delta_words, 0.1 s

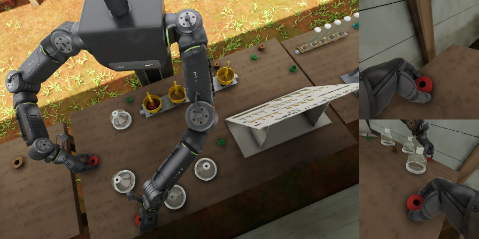R -457 829 150, 33 90 27, 62 0 -78, 26, tips 13 12 104, 13 65 106, 5 37 62, -9 33 56, -18 33 50. L -218 828 -84, -43 90 -3, -6 0 100, 30, tips 13 -7 105, 13 -63 106, 5 -36 62, -8 -34 55, -18 -33 50. Base. Camera 841, -8 92 38, 100 8 0

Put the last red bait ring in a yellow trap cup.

R down 1 close 15t500504500i500495500m500500500r500501499l500500500 L right 0 close 5t500497500i500506500m500500500r500500500l500500500 B500500500
